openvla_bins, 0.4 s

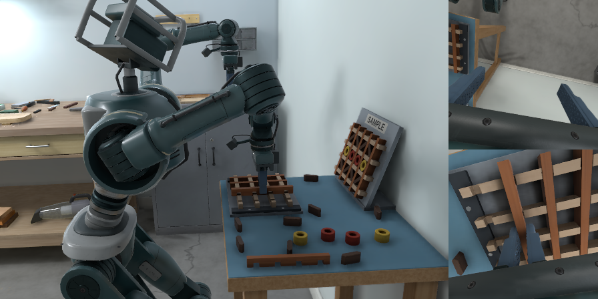R 111 111 1140, 4 95 31, -5 -31 95, 11. L 23 -219 1429, 3 96 29, -4 -29 96, 110. Base. Camera 491, -3 -96 -29

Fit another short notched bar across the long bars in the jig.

128 140 131 128 128 129 0 128 128 128 128 128 128 255 128 128 128
